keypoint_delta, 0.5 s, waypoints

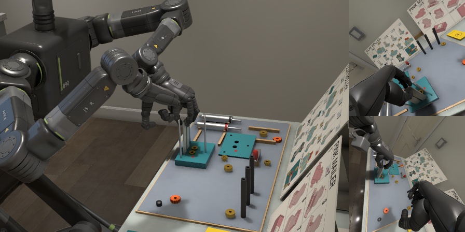R -64 577 1095, 0 100 1, 86 0 51, 20, tips 17 23 106, 17 71 107, 6 44 74, -10 41 66, -21 39 60. L -8 678 1313, 10 99 -2, -95 10 29, 10, tips 15 -33 124, 23 -58 125, 6 -58 125, -10 -42 57, -22 -41 51. Base. Camera 821, -3 45 89, 100 6 0

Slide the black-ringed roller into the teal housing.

R500500500504500503496500499t500500500i500500501m500500500r500500500l500500499 L499480500491501504515498497t500505500i500492500m500493500r500502508l500501506 B500500500
